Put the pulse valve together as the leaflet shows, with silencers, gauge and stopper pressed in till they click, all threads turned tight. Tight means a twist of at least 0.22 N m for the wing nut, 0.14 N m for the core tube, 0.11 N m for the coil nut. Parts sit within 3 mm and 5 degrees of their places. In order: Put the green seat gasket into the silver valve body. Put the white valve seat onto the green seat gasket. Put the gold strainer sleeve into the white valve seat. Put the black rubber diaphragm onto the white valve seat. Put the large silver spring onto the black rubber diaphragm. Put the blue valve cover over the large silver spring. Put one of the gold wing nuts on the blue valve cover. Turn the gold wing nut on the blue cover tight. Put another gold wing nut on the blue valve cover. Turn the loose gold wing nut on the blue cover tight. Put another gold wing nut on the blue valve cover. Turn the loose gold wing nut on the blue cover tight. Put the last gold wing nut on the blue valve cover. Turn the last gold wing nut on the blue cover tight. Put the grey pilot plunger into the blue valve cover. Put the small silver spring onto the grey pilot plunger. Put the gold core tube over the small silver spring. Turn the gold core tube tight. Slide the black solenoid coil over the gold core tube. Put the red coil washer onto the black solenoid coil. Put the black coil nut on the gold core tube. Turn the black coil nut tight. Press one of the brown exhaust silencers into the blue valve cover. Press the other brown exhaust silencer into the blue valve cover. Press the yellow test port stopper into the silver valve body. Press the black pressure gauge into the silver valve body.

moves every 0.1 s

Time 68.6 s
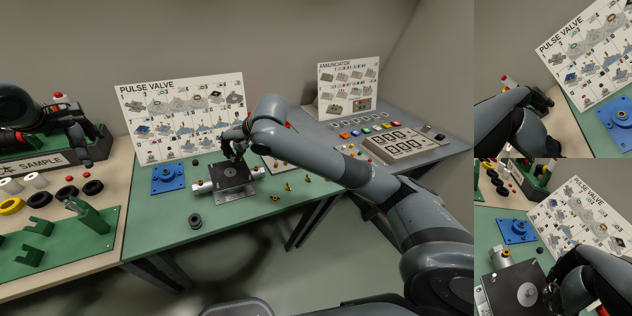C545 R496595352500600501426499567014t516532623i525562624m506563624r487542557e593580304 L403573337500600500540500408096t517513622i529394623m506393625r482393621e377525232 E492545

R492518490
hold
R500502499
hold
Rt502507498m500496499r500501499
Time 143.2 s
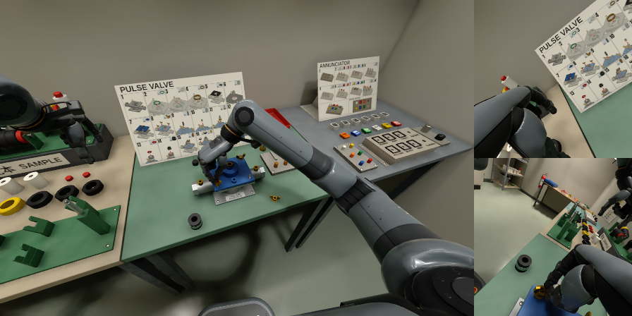C545 R482601337498599487406493468000t516540623i524552625m506545563r486543556e575587309 L403573337500600500540500408046t517496624i527411625m506456575r487460566e377525233 E492545

hold
hold
R501496499
R501492499
R500493500
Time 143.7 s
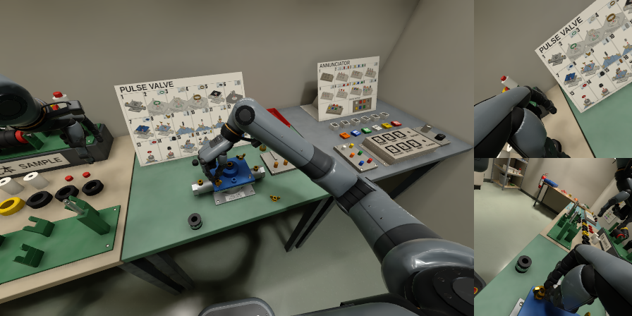C545 R483600337498599487406493468000t516540623i524552625m506545563r486543556e575586309 L403573337500600500540500408046t517496624i527411625m506456575r487460566e377525233 E492545

hold
hold
R500499500
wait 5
R499500499502500500500
R499501498506500499500
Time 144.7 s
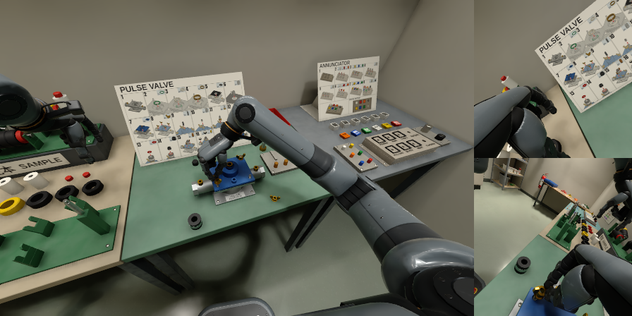C545 R482599337498599488406494468000t516540623i524552625m506545563r486543556e575586309 L403573337500600500540500408046t517496624i527411625m506456575r487460566e377525233 E492545

R500502498507500499500
R501503499
R501504500
R500503500
R500502500
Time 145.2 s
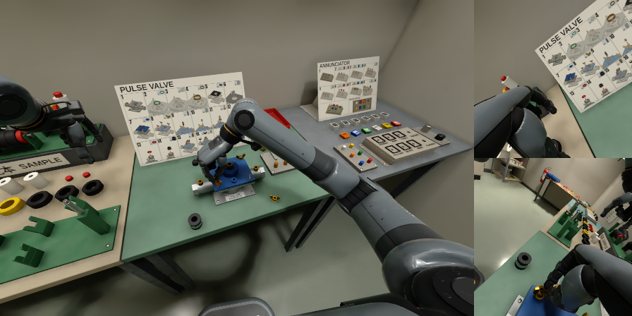C545 R482600337498600494406496467000t516540623i524552625m506545563r486543556e576586309 L403573337500600500540500408046t517496624i527411625m506456575r487460566e377525233 E492545

R500502500
R500503500
R500504500
R500504500
R500500500
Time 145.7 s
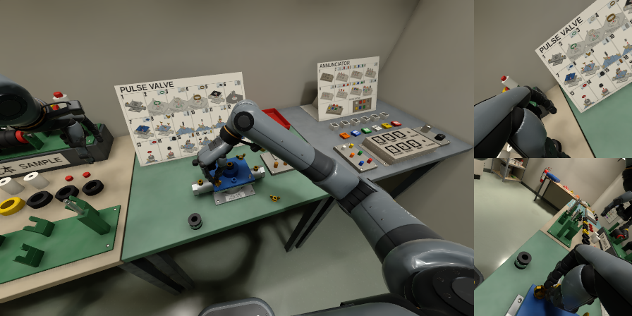C545 R482601337498600494406496467000t516540623i524552625m506545563r486543556e576587309 L403573337500600500540500408046t517496624i527411625m506456575r487460566e377525233 E492545

hold
Rt507513496
hold
hold
hold
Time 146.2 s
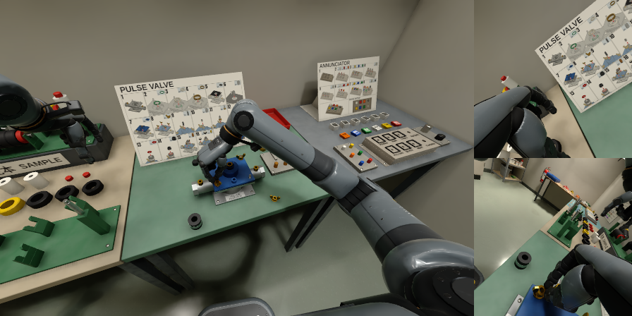C545 R482601337498600494406496467000t517539623i524552625m506545563r486543556e576586309 L403573337500600500540500408046t517496624i527411625m506456575r487460566e377525233 E492545

R501500499
R501496499
R500492499
R500493500
R500497500
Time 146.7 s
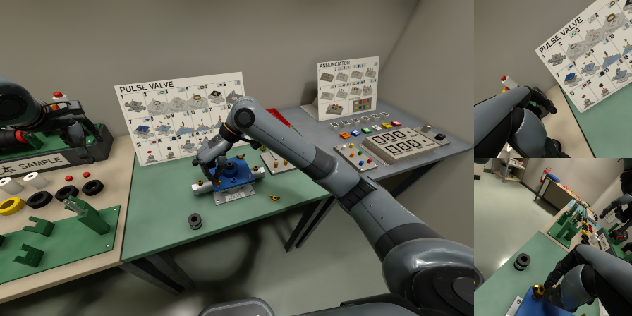C545 R482599337498600494406496467000t518539624i524552625m506545563r486543556e576586309 L403573337500600500540500408046t517496624i527411625m506456575r487460566e377525233 E492545

R500499500
Rt504514495
hold
R500501500502500499500
R500503500504500498500
R501503500
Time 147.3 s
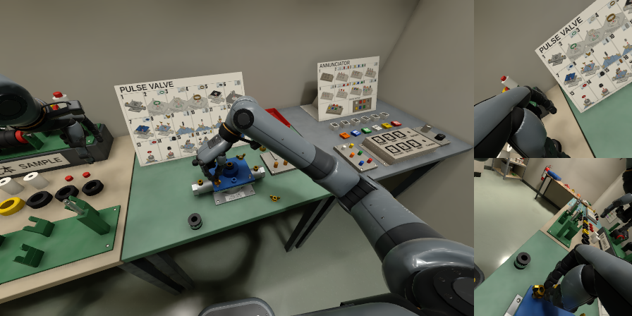C545 R482599337500600497406499467000t517539623i524552625m506545563r486543556e576585309 L403573337500600500540500408046t517496624i527411625m506456575r487460566e377525233 E492545

R501503501
R500503501
R500503500
R500502500
R500502500
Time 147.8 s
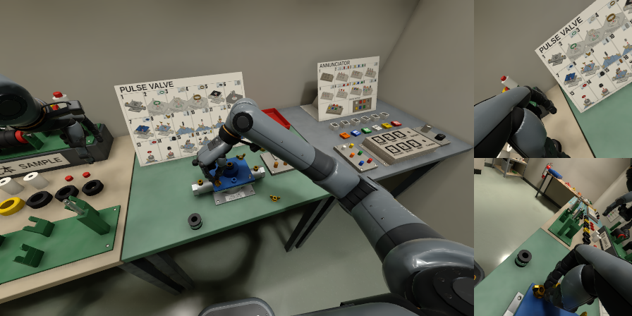C545 R482601337500600497406499467000t517539623i524552625m506545563r486543556e576586309 L403573337500600500540500408046t517496624i527411625m506456575r487460566e377525233 E492545

R500503500
R500504500501500500500
R501505500
hold
hold
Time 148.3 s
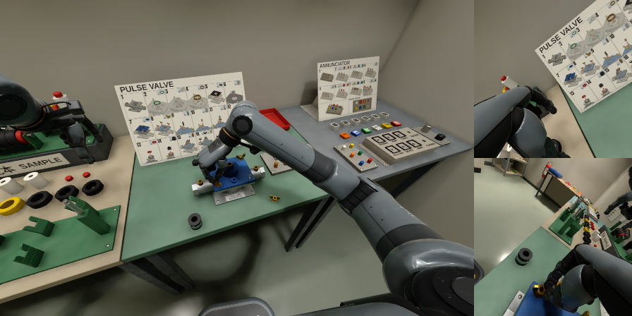C545 R482602337500600498406499467000t517539623i524552625m506545563r486543556e577586308 L403573337500600500540500408046t517496624i527411625m506456575r487460566e377525233 E492545

R500500500
hold
hold
R501500500t503511496i499489495
R501500500500501500500t501504499i500496499
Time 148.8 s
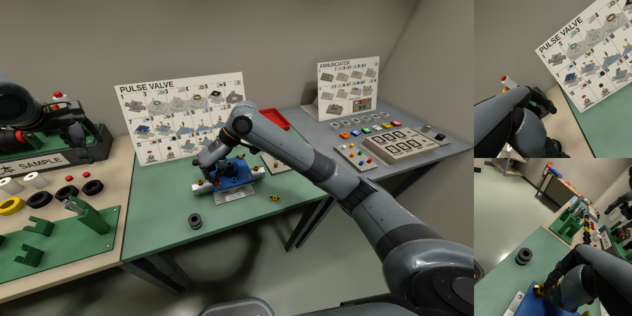C545 R482603337500600498406499467000t517539623i524553625m506545563r486543556e577586308 L403573337500600500540500408046t517496624i527411625m506456575r487460566e377525233 E492545

R500500500500506500500t500499500i500501500
R499499500500511500500t500498500
R500500501501513500500t500498500i500501500
R502500501501514500500t500498500i500502500
R503500500501514500500t501494500i501506500m500500502r500499502
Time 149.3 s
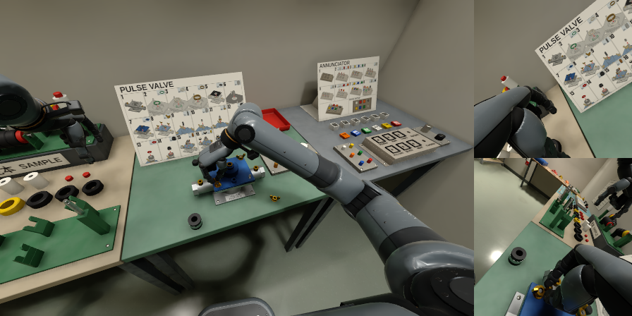C545 R483603337500600499401499485000t516537624i524555625m506545563r486543556e580588306 L403573337500600500540500408046t517496624i527411625m506456575r487460566e377525233 E492545

R504501499501514500500t500489500i501513499m500499506r500498505
R503501498501514500500t501485500i502518498m500498507r500497506
R502500496501514500500t500489500i501513499m500499507r500498507
R500500496501514500500t500495500i500505500m500500506r500499505
R499500496501513500500i500499501r500500504
